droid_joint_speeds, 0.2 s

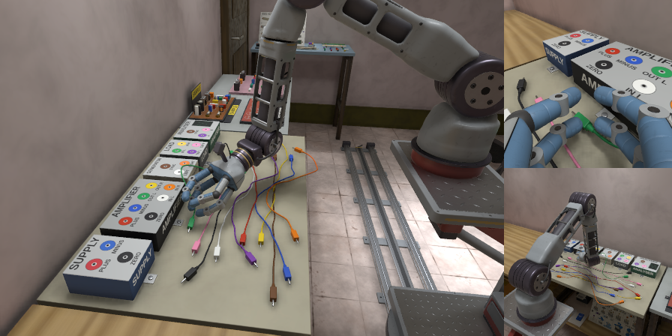R joints 2 58 116 125 64 -84, 859 160 54, 59 72 -38, 77 -64 -1, 13, tips 18 -14 147, 18 14 147, -18 14 146, -18 -14 147. Torso joints 467. Base. Camera 659 776 514, 9 -86 -49, -99 -11 2

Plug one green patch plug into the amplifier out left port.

[0.16, 0.10, -0.34, -0.78, 0.13, 0.26, 0.90, 0.000, 0.000, 0.000, 0.000, 0.000, 0.000, 0.000, 0.000, 0.000, 0.000, 0.000, 0.000, 0.000, 0.000, 0.000, 0.00]
